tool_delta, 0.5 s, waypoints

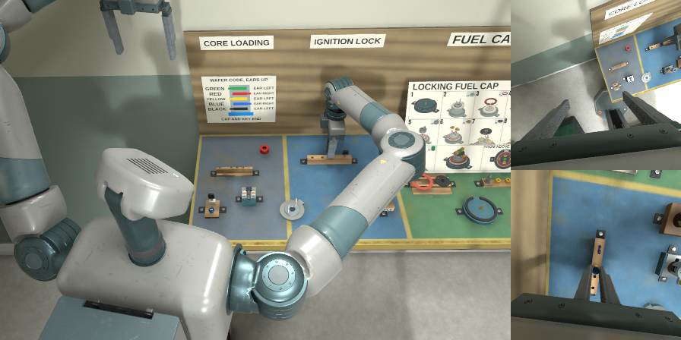R 228 1084 1019, 0 100 0, -1 0 -100, 16. L -285 633 949, 0 100 0, 98 0 -19, 128. Base. Camera 1133, -2 75 66, 100 2 0

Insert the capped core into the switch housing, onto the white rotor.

R500500479500500500484 L500500500 B500500500
